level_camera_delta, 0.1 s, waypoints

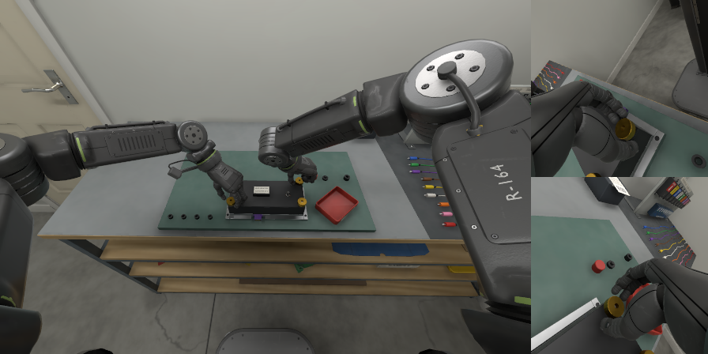R 104 472 398, 0 100 0, 92 -1 40, 32, tips 13 17 104, 20 62 105, 5 62 105, -9 34 55, -18 33 50. L -98 471 325, -1 100 0, -90 -1 44, 32, tips 13 -17 105, 20 -62 105, 5 -62 105, -9 -34 55, -18 -32 50. Base. Head 0 49. Camera 560, 0 75 66, 100 0 0

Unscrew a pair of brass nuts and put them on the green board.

R499498500500529500499t500502500i500498500m500498500r500500499l501501499 L502500500500530499498t500497500i500502500m500502500r500500500l500500500 B500500500 E495500
